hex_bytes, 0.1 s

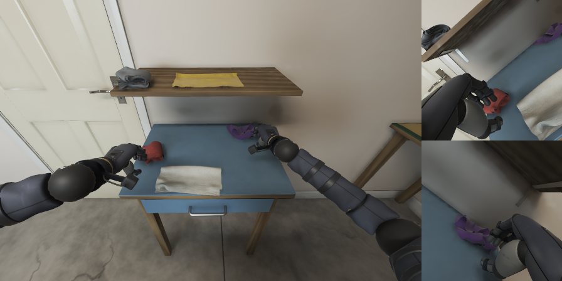R 211 451 586, -5 82 56, -8 -57 82, 28, tips 15 25 124, 21 69 125, 4 68 125, -13 68 122, -28 71 109. L -234 398 378, 6 91 42, -13 42 -90, 28, tips 15 -25 124, 21 -68 125, 4 -69 125, -13 -69 122, -28 -71 109. Base. Head 0 38. Camera 1329, 0 62 79, 100 0 0

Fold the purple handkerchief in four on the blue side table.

7DE829821800800800B48800800800800800800800800800800800800800800800800800800800800800B3C800800800800800800800800800800800800800800800800800800800800
